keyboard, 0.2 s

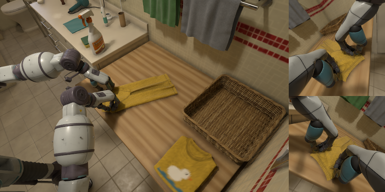R -241 750 499, 0 100 0, 79 0 62, 0, tips 23 53 149, 30 71 153, 6 71 152. L -282 750 616, 0 100 -1, -100 0 4, 0, tips 23 -54 148, 30 -73 152, 6 -72 151. Base. Camera 771, -5 79 61, 100 7 0

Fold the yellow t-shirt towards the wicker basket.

R> d1 f1 thumb 0 2 -1 index -1 -2 -1 middle 0 -2 0 L> d1 f1 thumb 0 -1 0 middle 1 1 0
